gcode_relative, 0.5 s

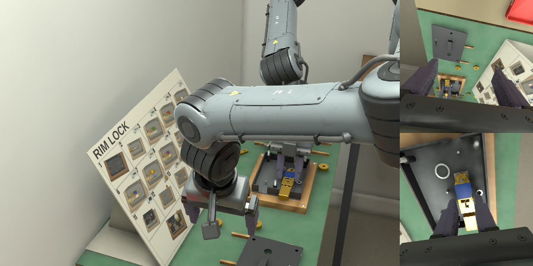R 262 -9 55, 0 0 -100, -100 0 0, 31. L 321 378 207, 1 -38 -93, 100 0 1, 94. Base. Camera 124 1078 826, 27 -81 -52, -95 -31 -2

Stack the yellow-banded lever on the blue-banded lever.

T1 G91 G1 X66.8 Y-50.3 Z30.3 A-0.2 B0.3 C21.1 S44.7
